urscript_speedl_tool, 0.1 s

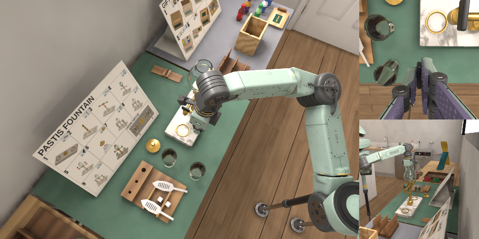R 95 742 329, -3 100 1, 49 1 87, 5. Base. Camera 961, 4 90 44, 100 -4 0

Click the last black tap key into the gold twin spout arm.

speedl(in_tool([-0.058, 0.208, -0.085, 0.00, 0.00, 0.00]), a=5)
rq_move(255)
set_base([0.000, 0.000, 0.00])
